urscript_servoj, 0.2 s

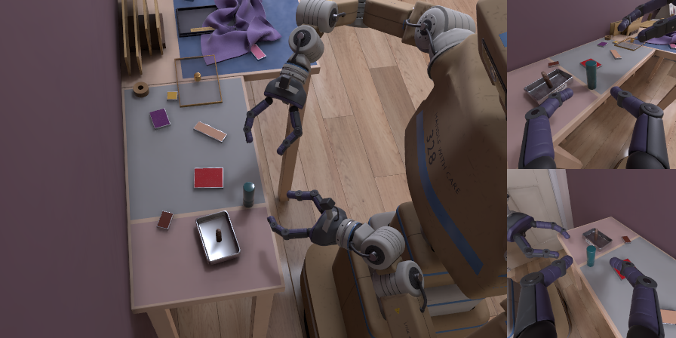R joints 27 58 -13 129 -56 -3 166, 414 -184 135, 48 75 -45, 84 -54 0, 57, tips 0 -37 146, 0 36 147. L joints 38 20 -82 123 26 -55 117, 394 -52 73, 69 -64 -34, -68 -73 0, 58, tips 0 38 146, 0 -37 146. Torso joints 389. Base. Camera 565 471 1103, -10 -52 -85, -99 15 3
servoj([0.4767, 1.0081, -0.2307, 2.2592, -0.9839, -0.0568, 2.8975]) # right
rq_move(140) # right
set_thumb([0.000, -0.037, 0.146]) # right
set_index([0.000, 0.036, 0.147]) # right
servoj([0.6669, 0.3536, -1.4330, 2.1493, 0.4592, -0.9650, 2.0467]) # left
rq_move(138) # left
set_thumb([0.000, 0.038, 0.146]) # left
set_index([0.000, -0.037, 0.146]) # left
set_torso([0.389])
set_base([0.000, 0.000, 0.0000])

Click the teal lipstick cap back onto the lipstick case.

halt
